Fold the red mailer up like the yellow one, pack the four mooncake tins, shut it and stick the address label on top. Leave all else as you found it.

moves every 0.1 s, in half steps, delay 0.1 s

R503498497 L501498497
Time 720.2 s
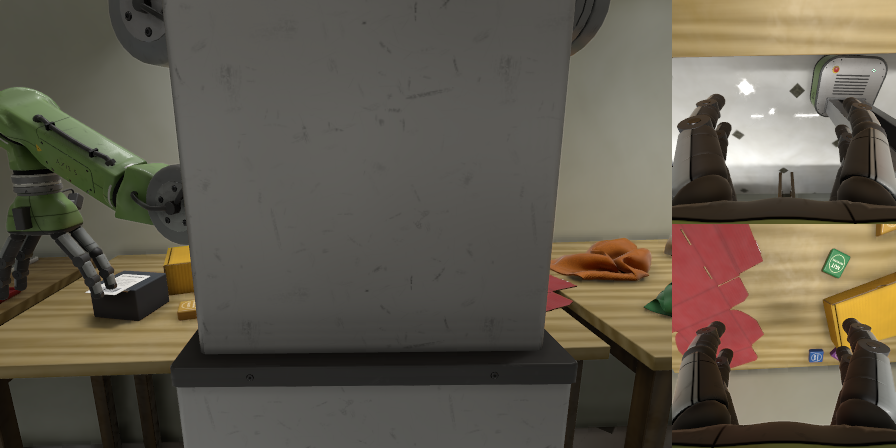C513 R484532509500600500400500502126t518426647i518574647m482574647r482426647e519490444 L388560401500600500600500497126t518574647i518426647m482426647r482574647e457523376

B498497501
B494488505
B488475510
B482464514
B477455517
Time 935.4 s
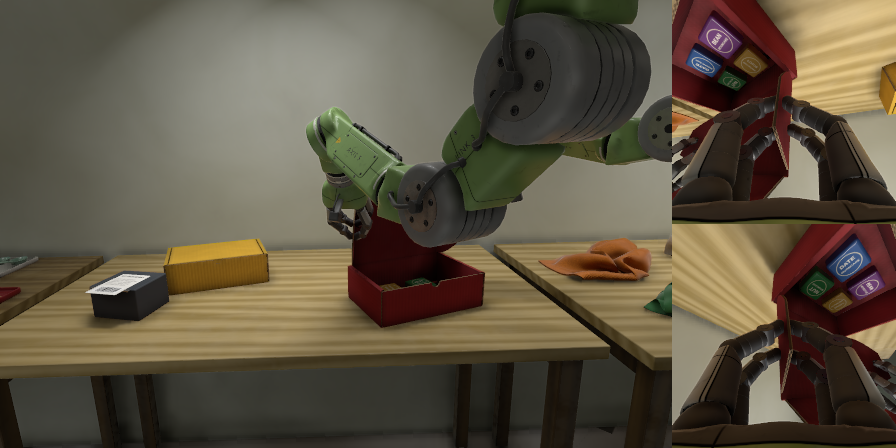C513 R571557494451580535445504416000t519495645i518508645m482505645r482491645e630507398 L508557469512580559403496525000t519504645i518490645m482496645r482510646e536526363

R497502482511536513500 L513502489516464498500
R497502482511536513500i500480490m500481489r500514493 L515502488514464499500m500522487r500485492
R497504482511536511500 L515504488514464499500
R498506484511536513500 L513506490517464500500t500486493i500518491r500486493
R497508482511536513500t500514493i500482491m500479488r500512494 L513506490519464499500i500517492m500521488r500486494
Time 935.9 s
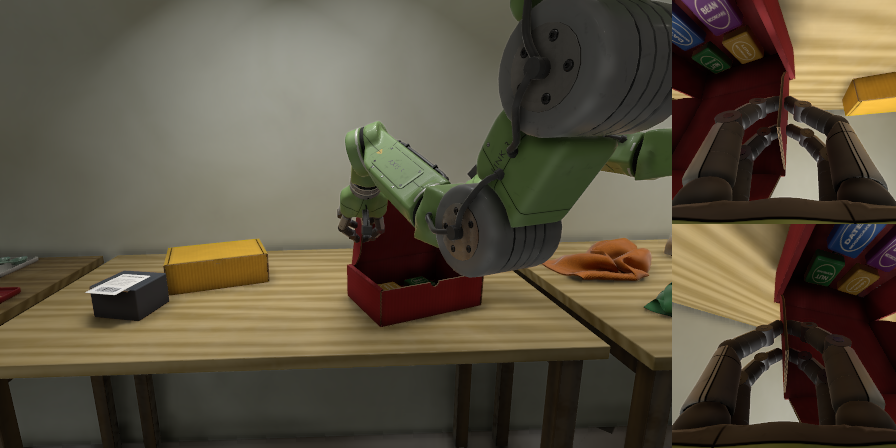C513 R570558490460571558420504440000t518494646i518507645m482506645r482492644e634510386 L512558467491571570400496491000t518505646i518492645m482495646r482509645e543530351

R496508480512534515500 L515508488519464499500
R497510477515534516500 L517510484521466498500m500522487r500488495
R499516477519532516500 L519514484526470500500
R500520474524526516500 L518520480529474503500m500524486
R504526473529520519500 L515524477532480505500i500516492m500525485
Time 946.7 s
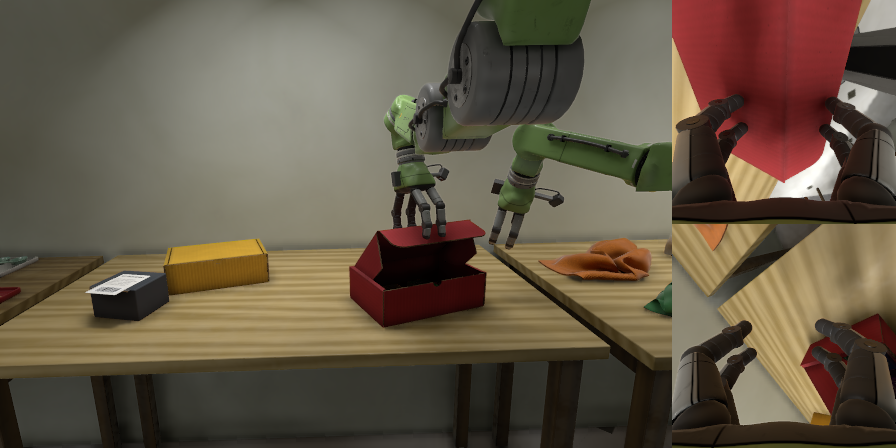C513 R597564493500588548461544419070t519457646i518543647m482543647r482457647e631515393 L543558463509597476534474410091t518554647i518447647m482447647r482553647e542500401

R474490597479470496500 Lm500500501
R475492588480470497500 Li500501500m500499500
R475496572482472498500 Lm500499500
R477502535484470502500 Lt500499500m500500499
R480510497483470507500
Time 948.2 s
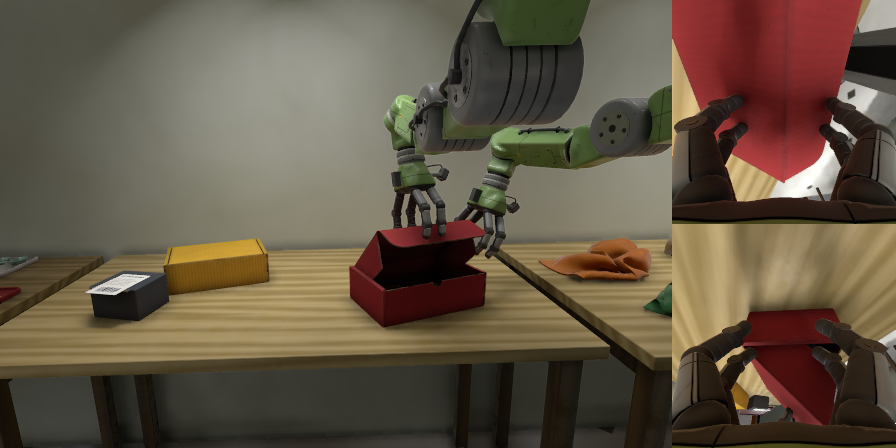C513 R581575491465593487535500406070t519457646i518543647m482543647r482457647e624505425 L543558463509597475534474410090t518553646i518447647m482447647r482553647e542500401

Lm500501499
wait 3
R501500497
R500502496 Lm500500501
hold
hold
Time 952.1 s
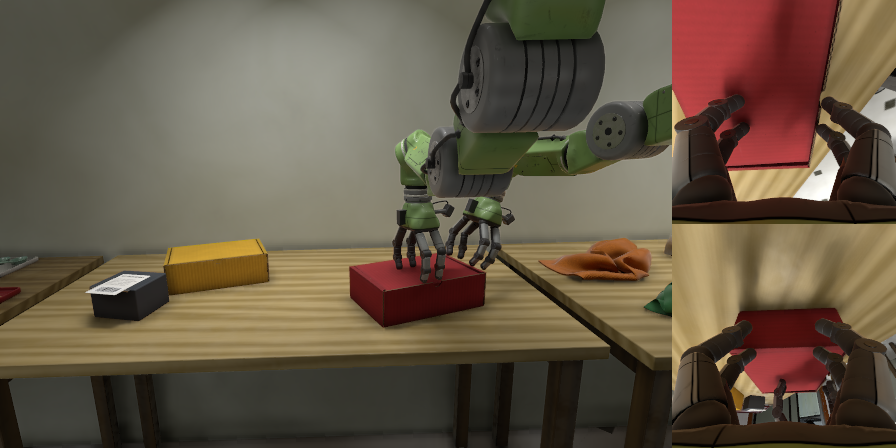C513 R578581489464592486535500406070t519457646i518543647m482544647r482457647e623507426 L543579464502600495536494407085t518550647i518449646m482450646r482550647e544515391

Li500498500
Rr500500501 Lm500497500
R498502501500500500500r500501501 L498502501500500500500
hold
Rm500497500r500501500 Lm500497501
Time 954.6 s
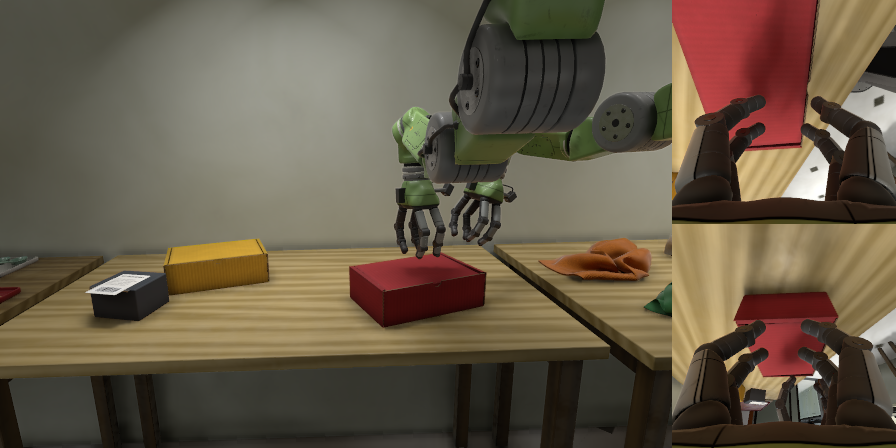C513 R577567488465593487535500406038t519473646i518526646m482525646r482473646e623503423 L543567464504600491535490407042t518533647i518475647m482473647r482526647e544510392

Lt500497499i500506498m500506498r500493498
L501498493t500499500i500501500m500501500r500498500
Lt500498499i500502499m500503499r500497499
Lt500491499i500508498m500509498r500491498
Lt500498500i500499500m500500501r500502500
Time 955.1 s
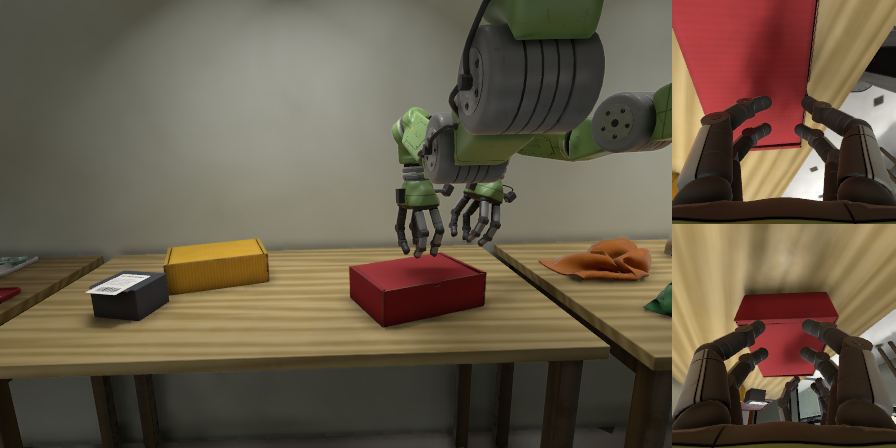C513 R577567488465593487535500406040t519472647i518528647m482528646r482472647e623503423 L543567463504600491535490407028t518523646i518480646m482479646r482520646e544510392

R499500498 Lt500500501m500498501
Li500495502 B501501500
Lr500503501 B504506500
B510513501
L495500498 B518522501
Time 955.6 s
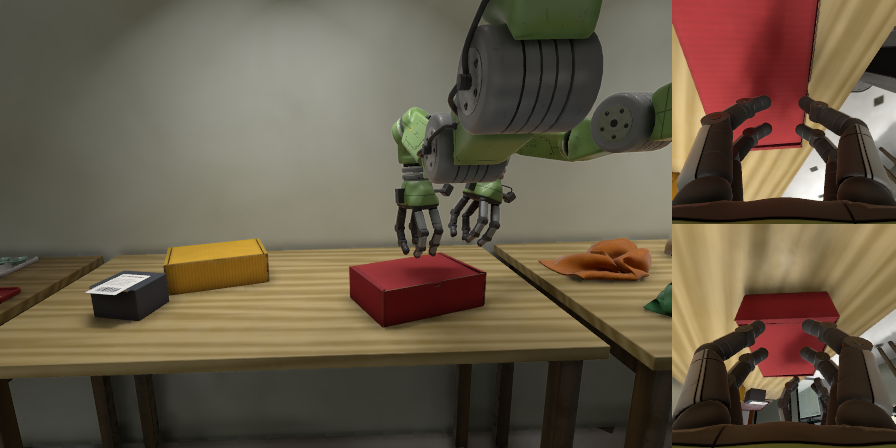C513 R576567488465593487535500406040t519472647i518528647m482528646r482472647e620503424 L542567464503600491535490407030t518523647i518477647m482478647r482523647e540510393

B524530501
B530537502
B534542503
B537547502
B540550502
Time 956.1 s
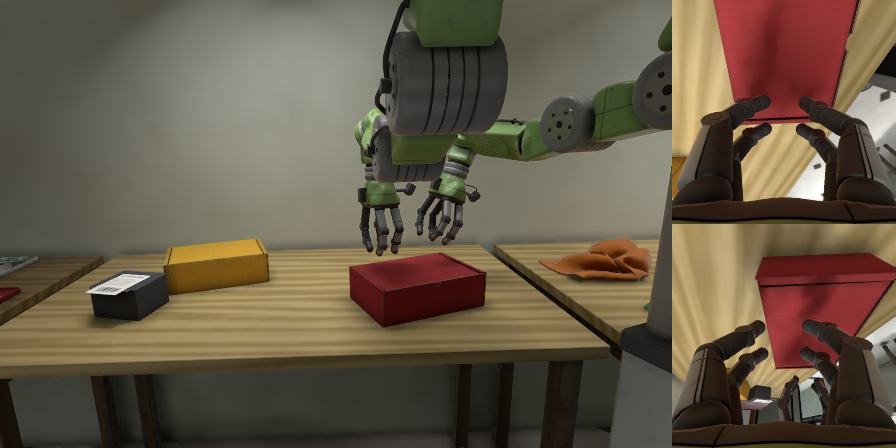C513 R547568497466593487536500407040t519472647i518528647m482528646r482472647e594503432 L513567472504600491536490407030t518523647i518477647m482477647r482523647e515510400

B541551502
B541551503
B540551503
B539549503
B536544502
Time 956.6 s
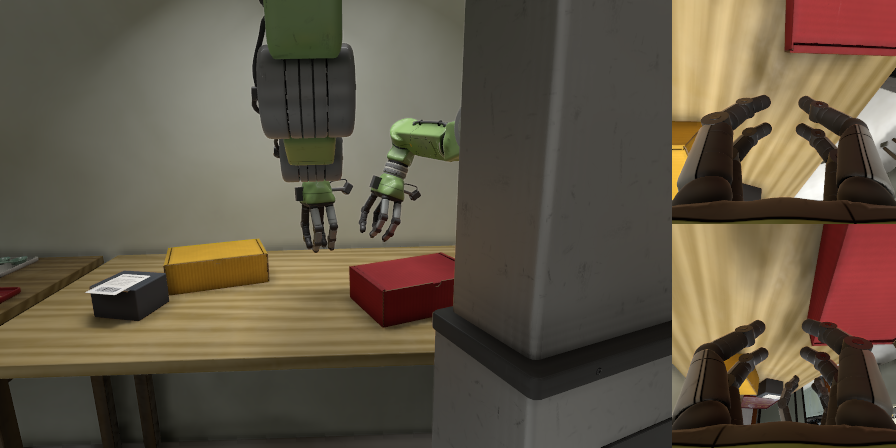C513 R512568507466593486537500407040t519472647i518528647m482528646r482472647e559503442 L478567482504600491537490408030t518523647i518477647m482477647r482523647e480510410

B532539502
B527533501
B521526501
B515519501
B508510501
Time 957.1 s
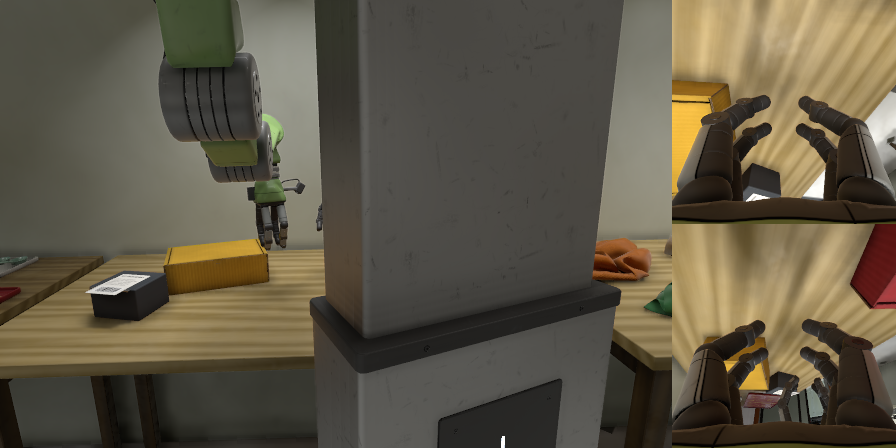C513 R491568513466593486537500407040t519472647i518528647m482528646r482472647e538503448 L457568487504599491537490408030t518523647i518477647m482477647r482523647e459510416

hold
hold
hold
hold
hold
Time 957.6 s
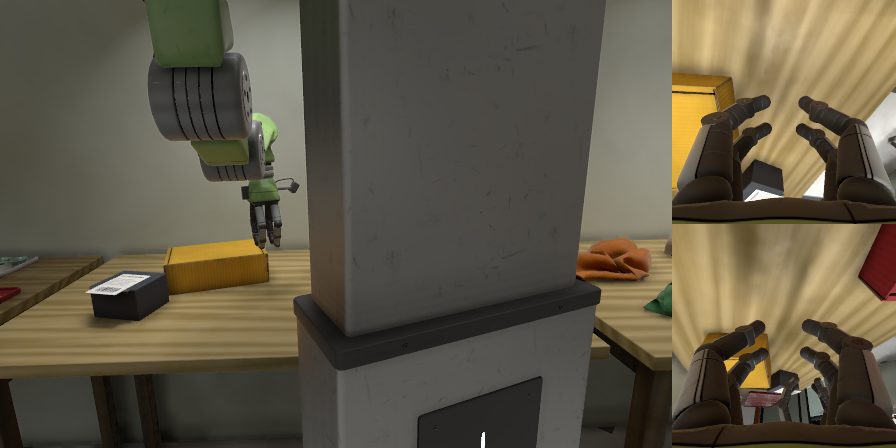C513 R491567513465593486537500407040t519472647i518528647m482528646r482472647e537503449 L457567488504600491537490408030t518523647i518477647m482477647r482523647e458510416

hold
hold
hold
hold
hold
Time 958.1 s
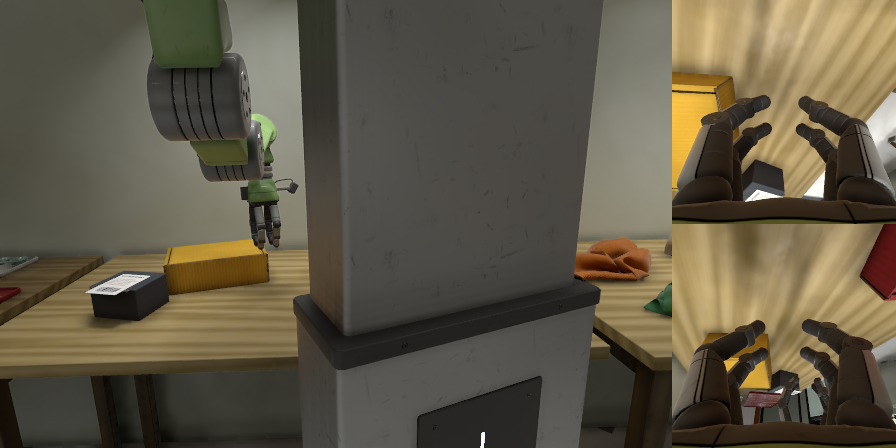C513 R490567513466593486537500407040t519472647i518528647m482528646r482472647e537503449 L456567488504600491537490408030t518523647i518477647m482477647r482523647e458510416

R505496496493514499500t500505500i500495500m500495500r500505500 L457498494513506501500
R506494493488526496500t500510500i500489500m500490500r500511500 L412498490527512502500
R507490491485530495500t500512500i500488500m500489500r500512500 L393498485533516502500
R507490491485530495500t500504499i500493498m500493498r500507498 L393498485534516504500
R510492492486532497500t500501500i500499500m500499500r500502500 L395498486534514504500
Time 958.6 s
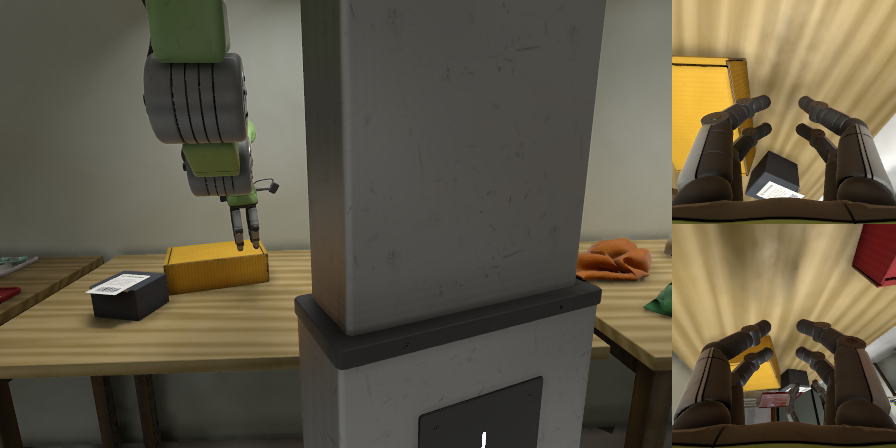C513 R491566512465592484519490402020t519482647i518518647m482519647r482482647e538501449 L438567487503599510529509405030t518523647i518477647m482477647r482523647e452518404

R510492492484532498500t500501499i500498499m500498499r500502499 L399498489534514504500
R510492494483530496500t500509498i500489497m500490497r500511497 L400500486532516505500
R510492494485530495500t500501501i500499501m500499501r500501501 L399502480532516505500
R510492492486530497500t500501500i500497500m500498500r500503500 L403502472534516504500
R509494490484530498500t500506498i500491497m500491497r500509497 L405502462534516504500
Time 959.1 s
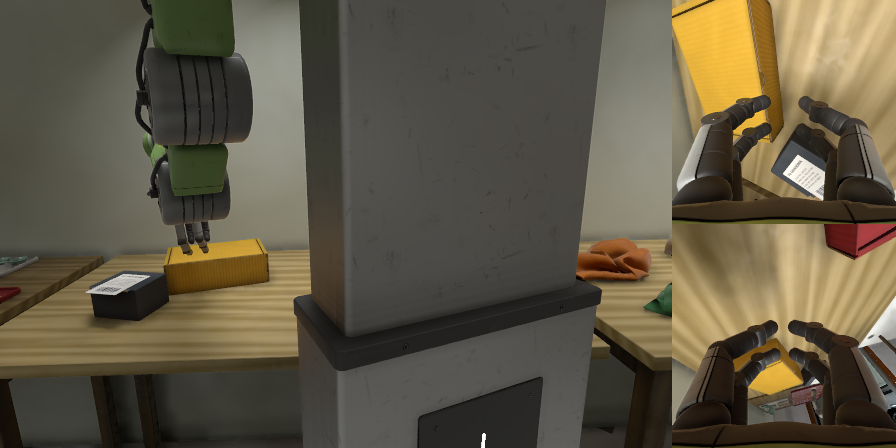C513 R494564511463591482489476403011t519486646i518513645m482513645r482488645e540499448 L410567483504592540515539409030t518523647i518477647m482477647r482523647e446524392

R510492492483530496500t500500501i500502501m500502501r500498501 L411502449534514504500
R512492493485530495500t500498501 L418504440534514504500
R512492493485530495500 L425506431532514505500
R510492492486532497500m500503501r500496501 L432508422530514505500
R510492492486532497500 L442510413529514503500
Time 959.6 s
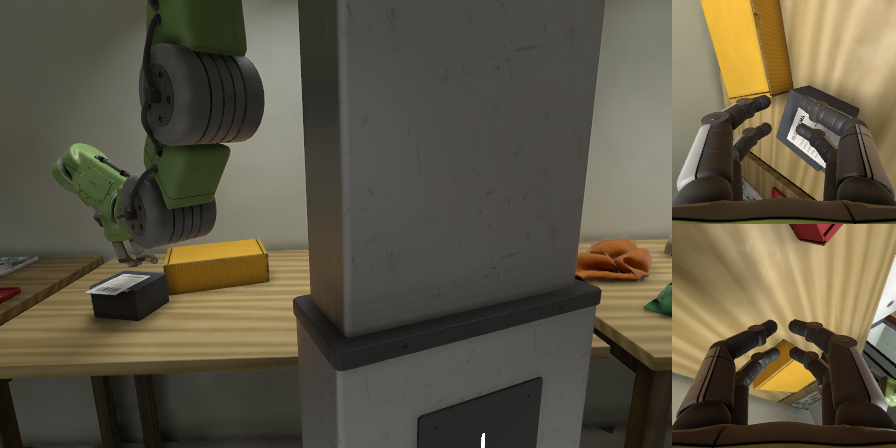C513 R496563509461590479461464415014t519485647i518515647m482515646r482486647e541497447 L387568469509575565502565424030t518523647i518477647m482477647r482523647e443528381

R510492492483530496500e506504498 L450510408527514504500e495504483
R510492494483530496500 L453510404525512503500
R510494494486528497500 L455510404525512503500
R507496495491518499500e504494499 L456510406525512503500e461504479
L459510413522510502500
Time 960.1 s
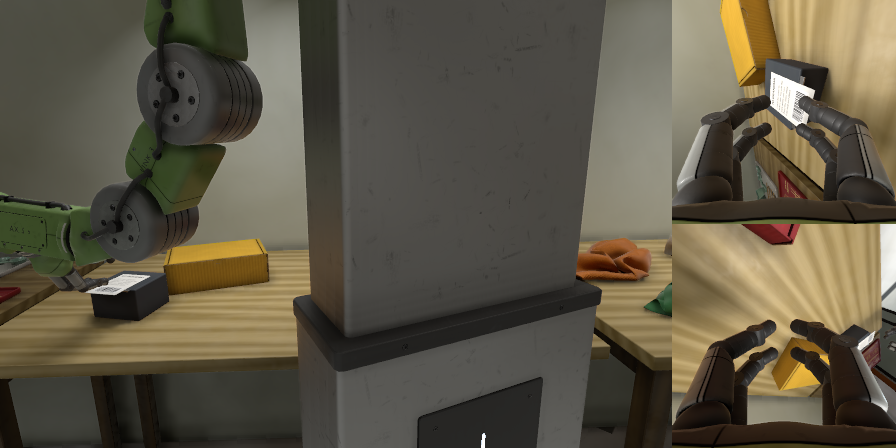C513 R498561507457588479439455436015t519484647i518515647m482515646r482485647e543496446 L372571441517555582491584446030t518523647i518477647m482477647r482523647e437529374

L474504446513506501500
hold
hold
L504498500
hold
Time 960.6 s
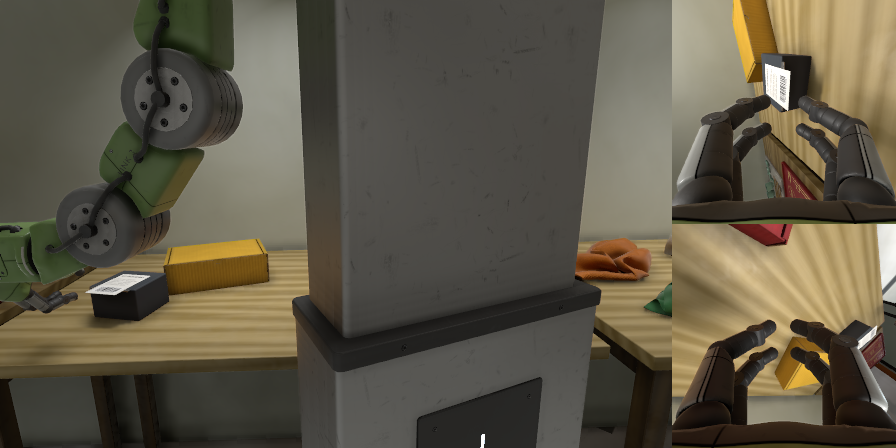C513 R498561507457588478438454436015t519484647i518515647m482515646r482485647e543496446 L368571434519550585489587451030t518523647i518477647m482477647r482523647e433528372

hold
L502498499
R504498499 L503498501
hold
hold
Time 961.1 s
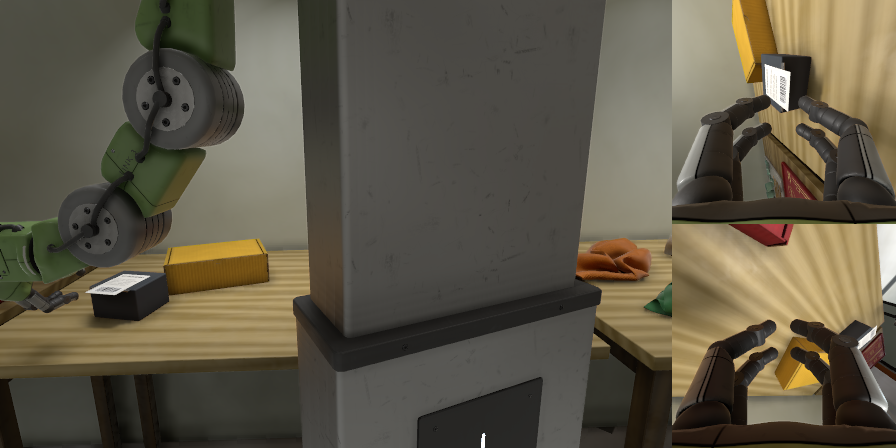C513 R499561507458588478438454436015t519484647i518515647m482515646r482485647e543496446 L369571434519550585489587451030t518523647i518477647m482477647r482523647e433528372

hold
L507522519514502497500t500498500i500502500m500501500r500498500
L510546537527502493500t500494498i500508498m500508498r500492498
L511554545534502493500t500497500i500503500m500502500r500497500
L512548547530502494500t500496499i500505499m500505499r500495499
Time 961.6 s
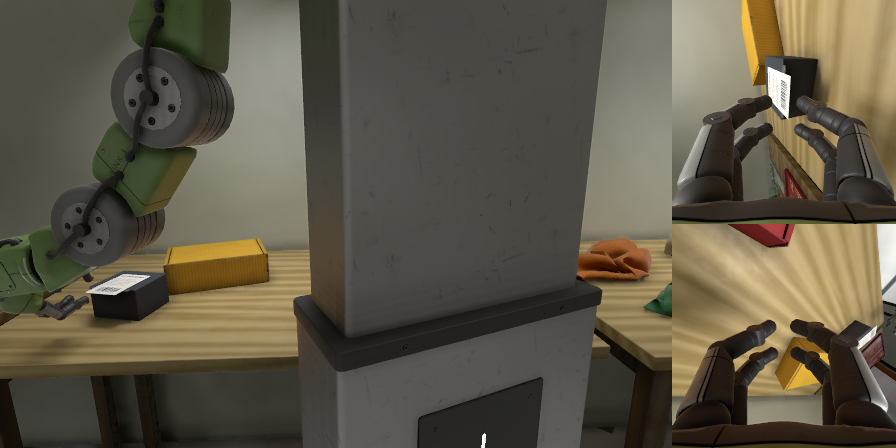C513 R499561507457588478439454436015t519484647i518515647m482515646r482485647e543496446 L371580443523532592493595469022t518519646i518482646m482481646r482519646e427528373

L513532542518500497500t500492497i500512496m500511496r500488496
L512514536508500499500t500500501i500499500m500500501r500500501
L513504533t500502501m500497501r500503501
L511500532
L507500519
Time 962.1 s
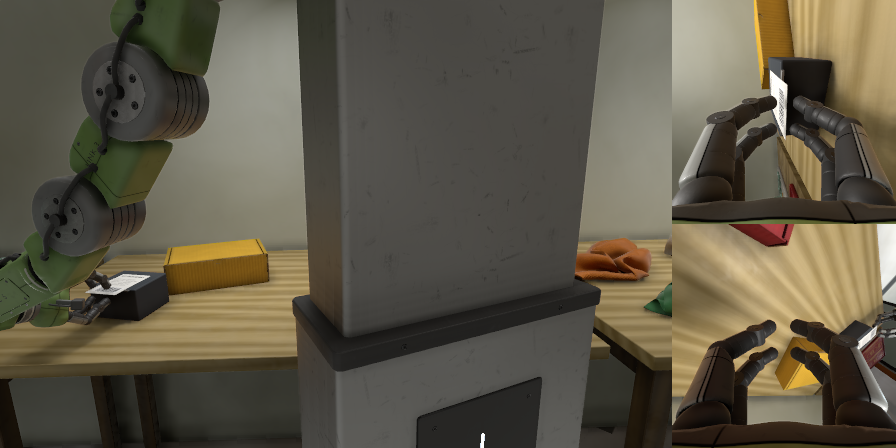C513 R499561507457588478439454436015t519484647i518515647m482515646r482485647e543496446 L373583453523526594494597475021t518519646i518482646m482482646r482518646e422526378

hold
hold
hold
Lt500497500i500502500m500502500r500498500
Lt500495500i500504500m500504500r500495500
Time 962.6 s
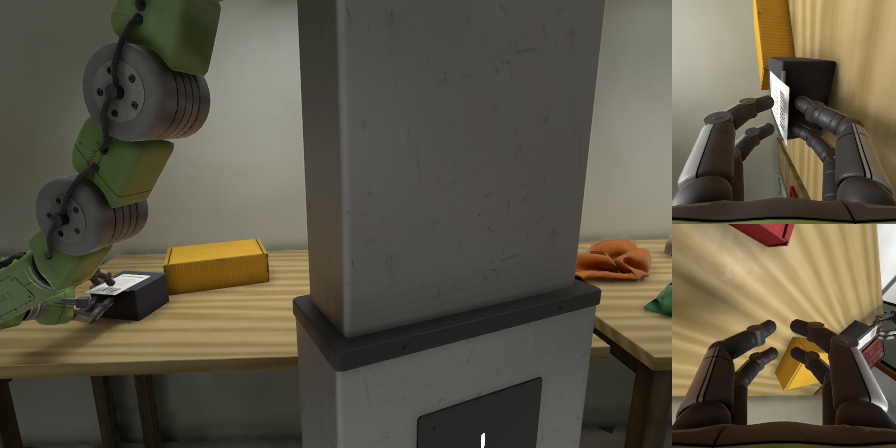C513 R499561507458588478438454436015t519484647i518515647m482515646r482485647e543496446 L373583453523526594494597475022t518518646i518481646m482481646r482519646e422526378

hold
Lt500495500i500504500m500504500r500495500
Lt500495500i500504500m500504500r500495500
Lt500495500i500504500m500504500r500495500
Lt500495500i500504500m500504500r500495500
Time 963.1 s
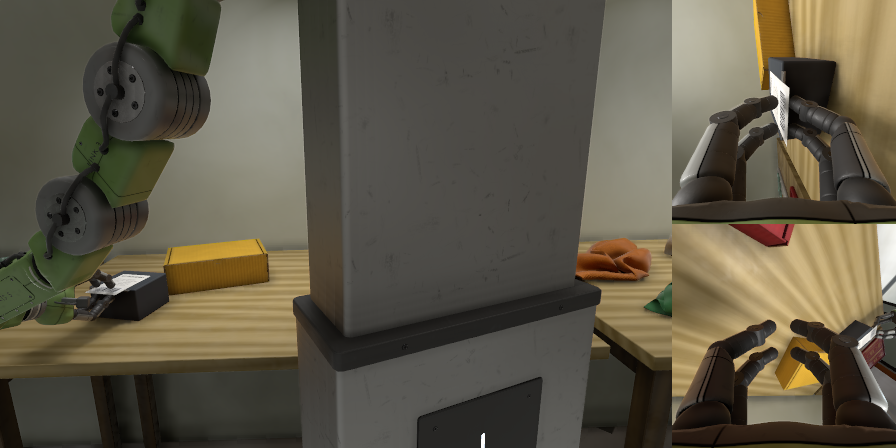C513 R499561507457588478439454436015t519484647i518515647m482515646r482485647e543496446 L373583453523526594494597475008t518510646i518487646m482487646r482511647e422526378

Lt500495500i500504500m500504500r500495500
Lt500495500i500504500m500504500r500495500
Li500504500m500504500r500495500
Li500504500m500505500
Lt500498499i500502499m500502499r500498499
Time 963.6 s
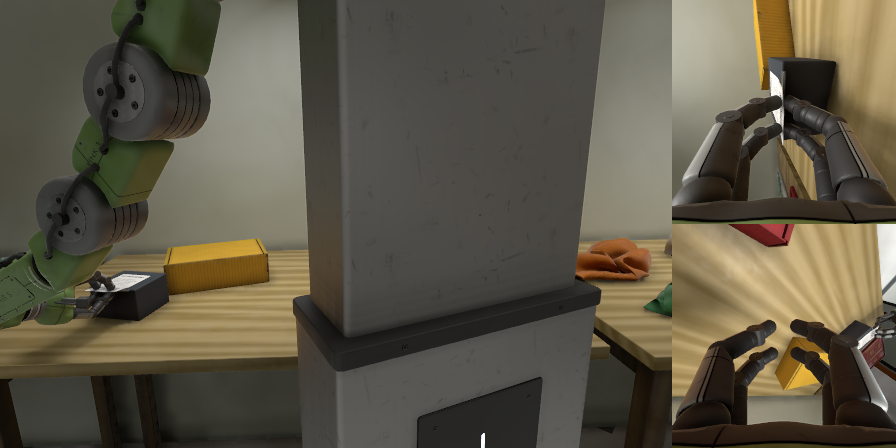C513 R499561507457588478439454436015t519484647i518515647m482515646r482485647e543496446 L373583453523526594494597475000t518506647i518491647m482491647r482506647e422526378

L503496501t500494497i500508496m500508496r500492496
L503484501t500489495i500514493m500514493r500485492
L502472499t500489494i500516492m500516492r500484491
L503462497
L503452497498500501500r500485492
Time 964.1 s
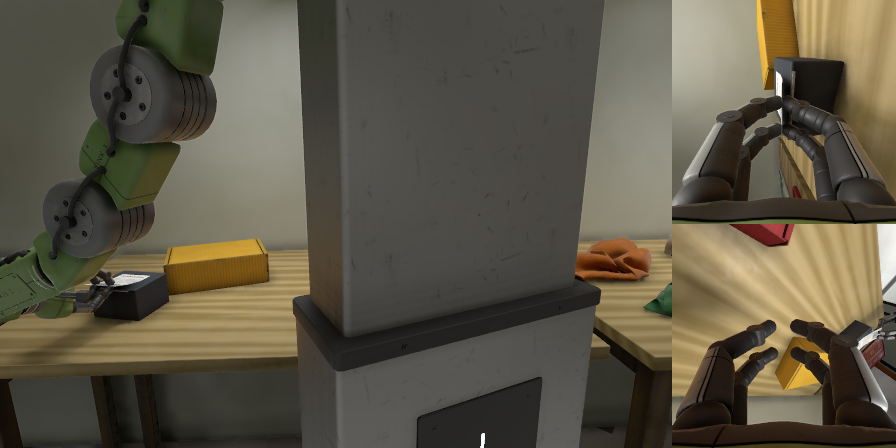C513 R499561507457588478438454436015t519484647i518515647m482515646r482485647e543496446 L373577453523527594494596474000t518503646i518492646m482492646r482504646e426527377

L501432497494500502500
L501420497493500503500
L504444499
hold
hold
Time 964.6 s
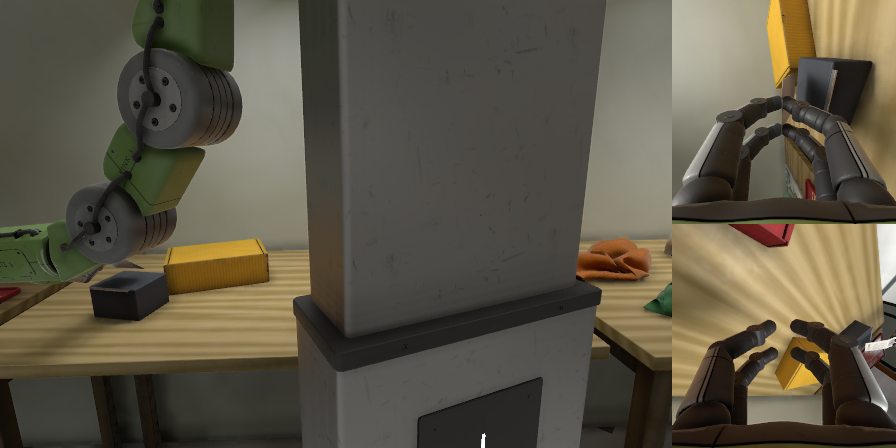C513 R499561507457588478439454436015t519484647i518515647m482515646r482485647e543496446 L373565452522531592492595470000t518503646i518492646m482493646r482504646e432528376

L499500498
hold
L501498497500500500500
B498498500
B493491500
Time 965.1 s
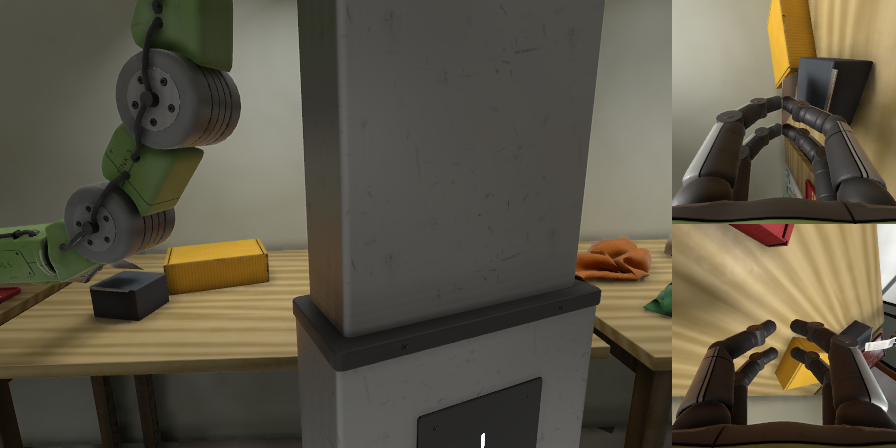C513 R499561507458588478438455436015t519484647i518515647m482515646r482485647e543496446 L373565452523531592493595470000t518503646i518492646m482493646r482504646e432528376

B485480500
B477470500
B470462499
B466456499
B463453499
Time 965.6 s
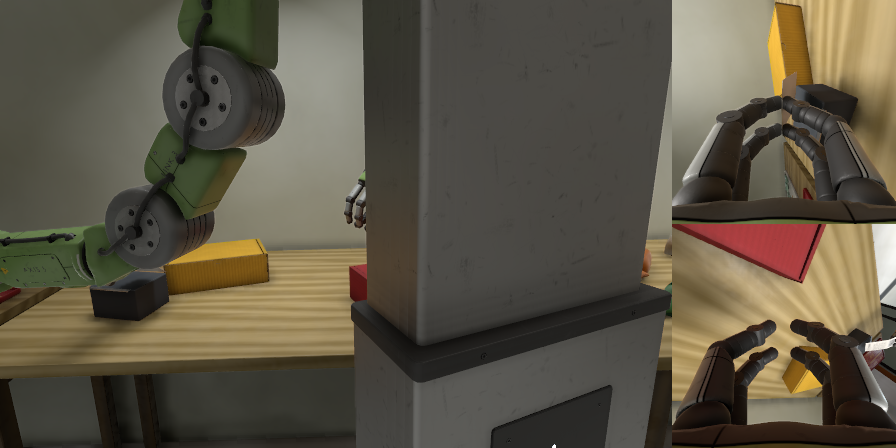C513 R520561502457588478438454436015t519484647i518515647m482515646r482485647e564496440 L394565447523531592492595470000t518503646i518492646m482493646r482504646e454529370

B461451499
B462452499
B465455500
B469460500
B474467499
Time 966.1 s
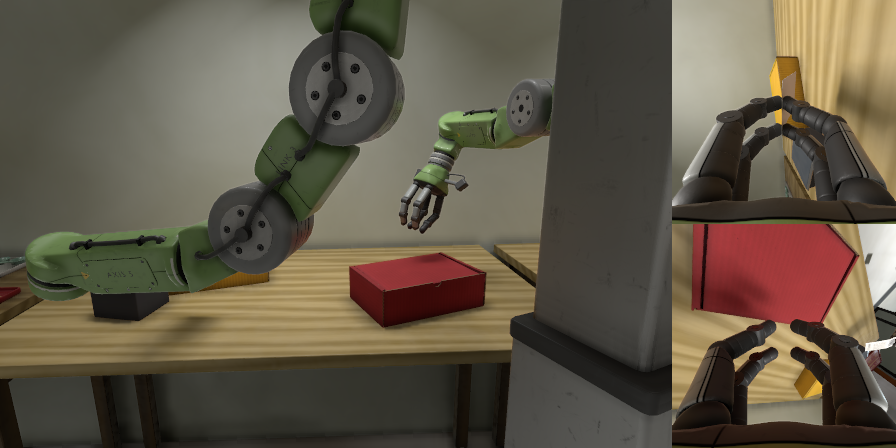C513 R551561493457588479438454436015t519484647i518515647m482515646r482485647e595496432 L426565438523531592492595470000t518503646i518492646m482493646r482504646e483528361

B481476499
B489485500
hold
hold
hold
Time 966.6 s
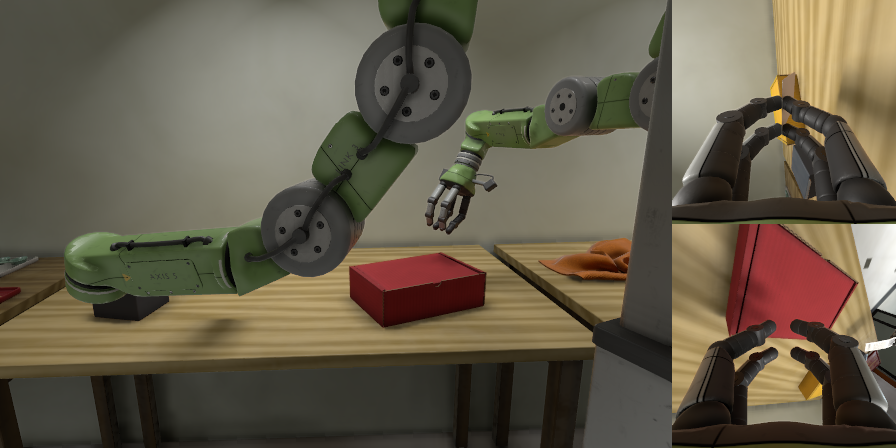C513 R560561490457588479438454436015t519484647i518515647m482515646r482485647e604496429 L434565436523531592492595470000t518503646i518492646m482493646r482504646e492528359

hold
hold
hold
hold
hold
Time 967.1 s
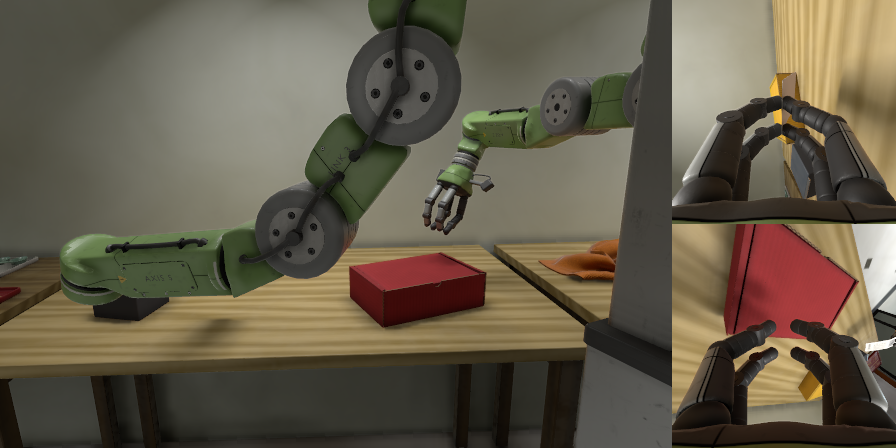C513 R560561490457588479438454436015t519484647i518515647m482515646r482485647e604496429 L434565436523531592492595470000t518503646i518492646m482493646r482504646e492528359

hold
hold
L530500533500494500500
L563498565500488500500
L579498579500486500500
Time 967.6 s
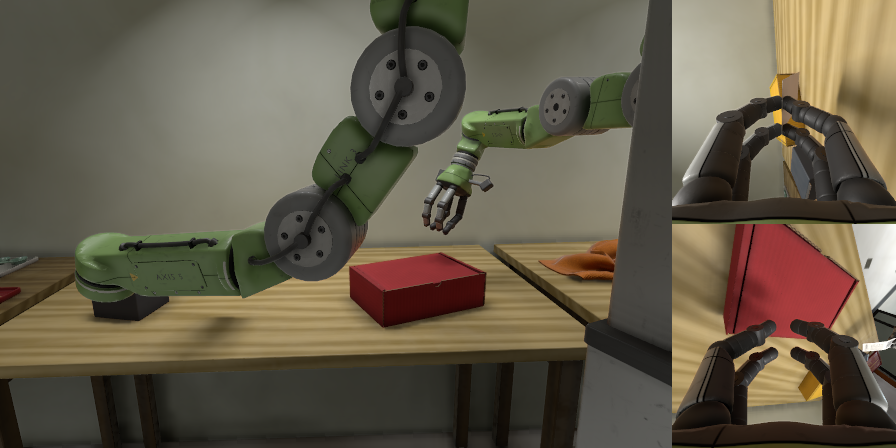C513 R559561490458588479438455436015t519484647i518515647m482515646r482485647e604496429 L441565445518531593494595469000t518503646i518492646m482493646r482504646e499530360

L577496579500486500500
L574498578500486500500
L572500579500486500500
L572500579500486500500
L572498579500486500500
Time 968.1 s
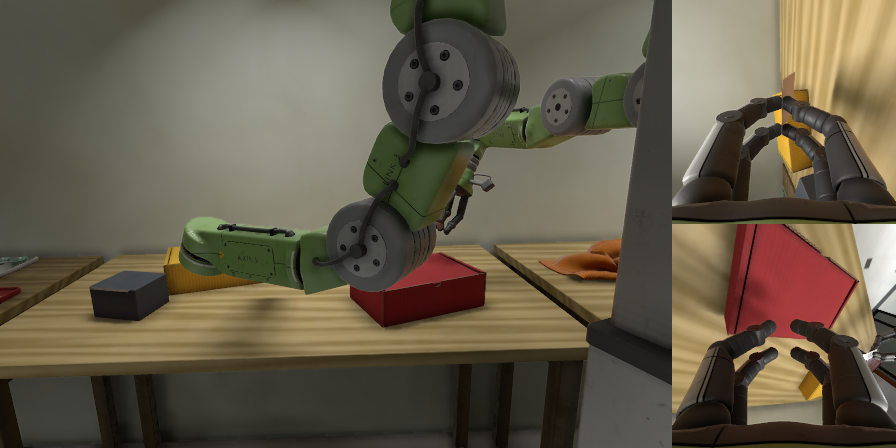C513 R560561491457588479438454436015t519484647i518515647m482515646r482485647e604496429 L459566465507532594498595468000t518503646i518492646m482493646r482504646e514533358

L572498579501486502500
L576498577501486502500
L582498571500486500500
L586500560499486498500
L591500545500486500500
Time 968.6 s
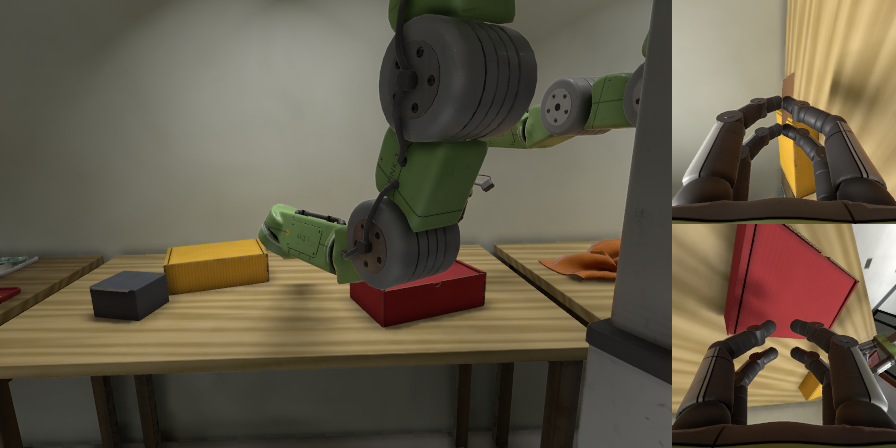C513 R560561491457588479438454436015t519484647i518515647m482515646r482485647e604496429 L479566485494533594502594467000t518503646i518492646m482493646r482504646e518532359

L592498532500484500500
L581498515500488500500
L567496501500492500500
L558498494500494500500
L556498495500494500500
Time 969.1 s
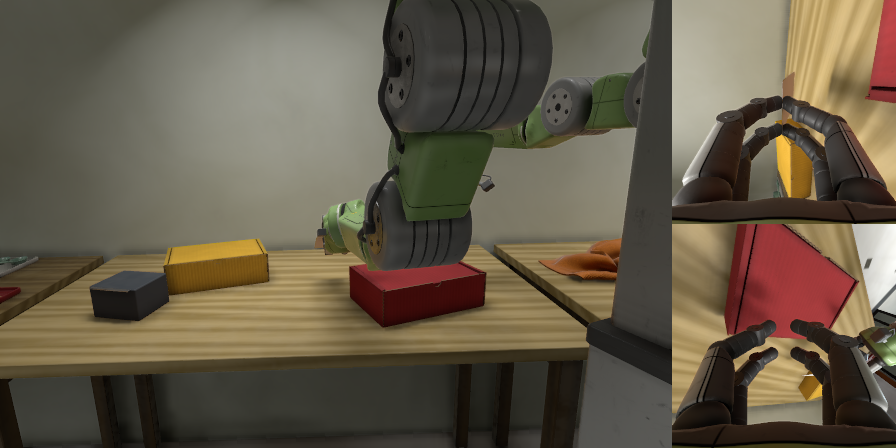C513 R560561491457588479438454436015t519484647i518515647m482515646r482485647e604496429 L499566489485534593506594467000t518503646i518492646m482493646r482504646e521528357

L569500485500492500500
L583500471500488500500
L591500459500488500500
L593498452502488499500
L592498450502488499500
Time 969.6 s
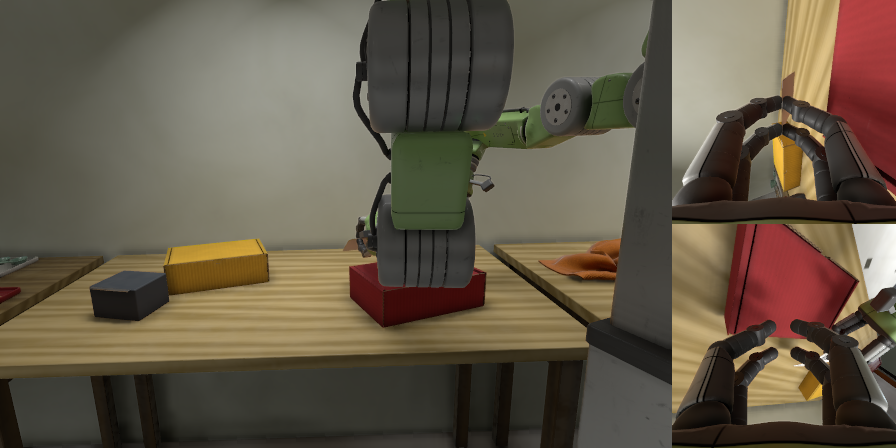C513 R560561491457588479438454436015t519484647i518515647m482515646r482485647e604496429 L522566481476534591508594467000t518503646i518492646m482493646r482504646e521532350

L592498450500488500500
L593500452499488498500t500491496i500516493r500486494
L593502452499488498500
L566502465
L526500485497496499500
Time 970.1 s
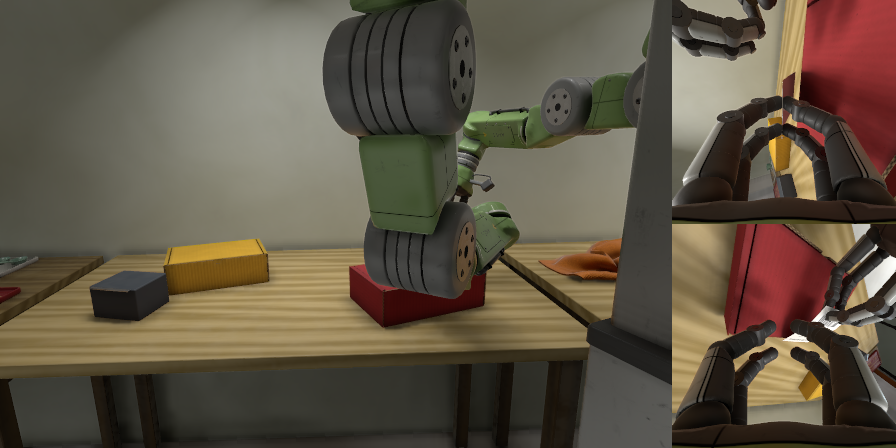C513 R560561491457588479438454436015t519484647i518515647m482515646r482485647e604496429 L545566469467533588512594469000t518504646i518492646m482492646r482504646e521533352

hold
hold
L499500498500500500500
hold
R491504493499498498500 L500504496497500499500
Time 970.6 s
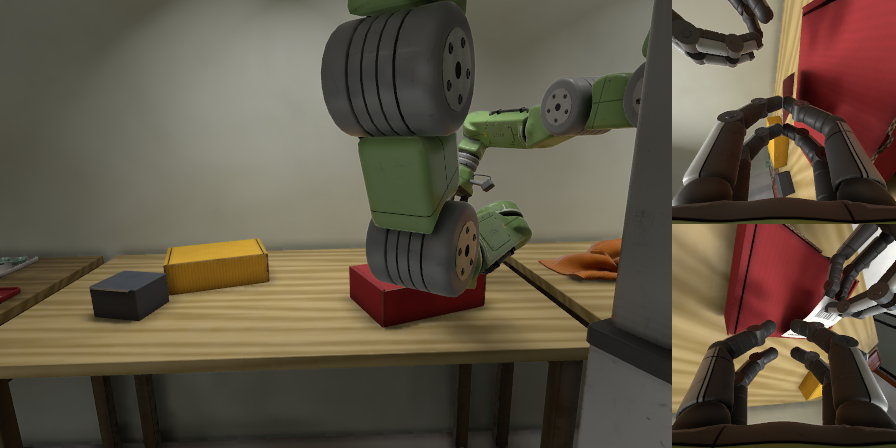C513 R560561491457588479438454436015t519484647i518515647m482515646r482485647e604496429 L545566469466534588512594468000t518504646i518493646m482492646r482504646e522533352

R460518481495496493500e479516506 L501520493490500496500e500498500
R434532468489494489500e464518512 L502532488479500491500e501496504
R421538465489492489500e455514518 L501530487472500490500e504496505
R425538468492492490500e457516515 L502522488470500488500
R442542474495496493500e467520509 L504518488469500487500
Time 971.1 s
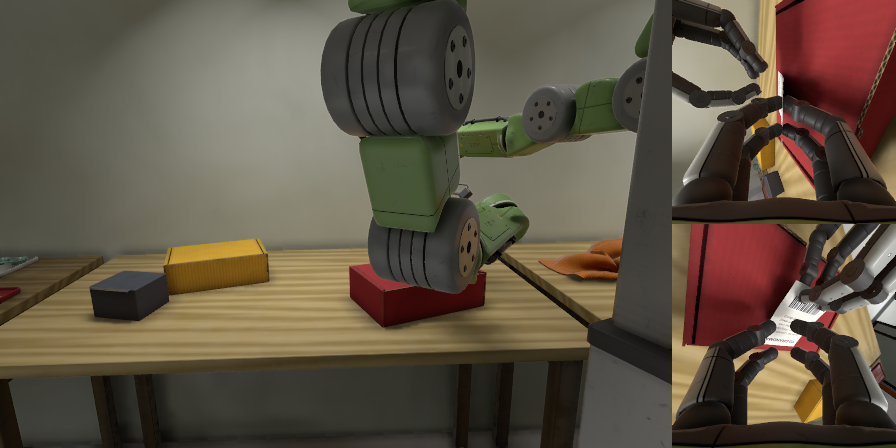C513 R544569483466589469438455436015t519484647i518515647m482515646r482485647e595500433 L546574466469553579519585451000t518504646i518493646m482492646r482504646e523532353

R460542481 L506512489472500490500
R478536487 L506504493484500493500
R488532492 L503500497495500498500
R494528496
R500528496
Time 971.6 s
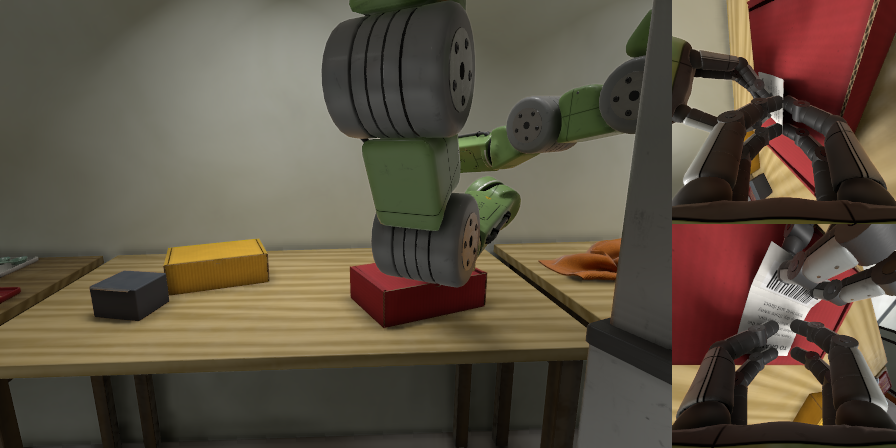C513 R538578481468589469438455436010t519490644i518515647m482515646r482487646e591503434 L547576465472564571523576440000t518504646i518493646m482493646r482504646e523531355

Rt500494503
Rt499491504r500494502
R498518490t499488505r500492503
Rt499487506r500491504
Rt499485507r500489504
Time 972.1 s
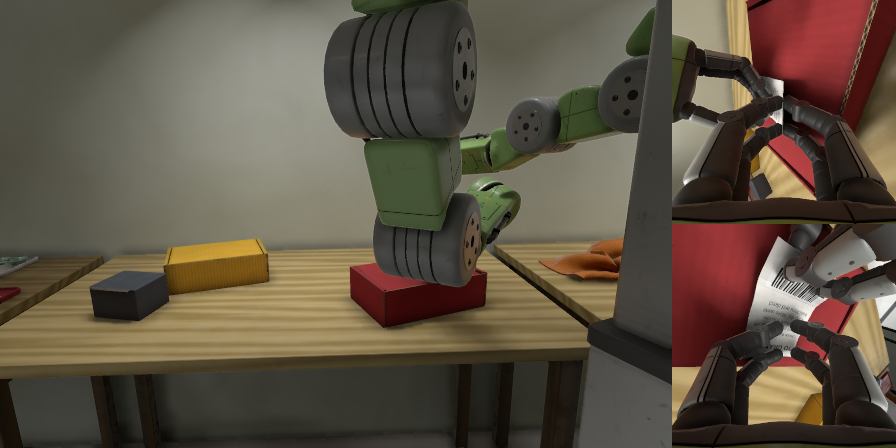C513 R538579482468589469438455436007t519492643i518515647m482515646r482490644e591504434 L547576465472565571523576440000t518504646i518493646m482493646r482504646e524531355

Rt499483507r500488505 L499500498500500500500
Rt499482507r500487505
Rt499481507r500486505
Rt499480507r500486505
Rt499478507r500485505 Lt500492496i500511494m500511495r500489494
